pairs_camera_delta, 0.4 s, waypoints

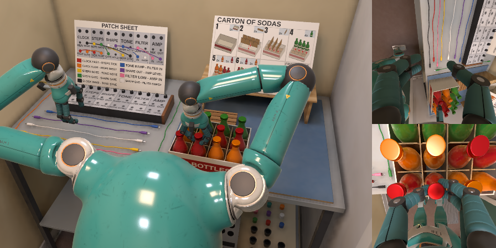R 40 51 1182, 11 60 79, 97 11 -23, 13, tips 0 -14 144, 12 15 146, -12 16 145. L -366 -42 1138, 11 57 81, 26 -80 53, 49, tips 0 34 145, 12 -32 147, -12 -33 146. Base. Camera 955, -2 -78 -63

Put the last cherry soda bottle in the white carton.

R: position x=+0 y=+3 z=+2 grip=+1 thumb thumb_x=+0 thumb_y=-2 thumb_z=+0 index index_x=+0 index_y=+1 index_z=+0 middle middle_x=+0 middle_y=+1 middle_z=+0 | L: position x=+0 y=+0 z=+0 grip=+1 thumb thumb_x=+0 thumb_y=+0 thumb_z=+0 index index_x=+0 index_y=+0 index_z=+0 middle middle_x=+0 middle_y=+0 middle_z=+0 | base forward=+0 left=+0 turn_left=+0.0
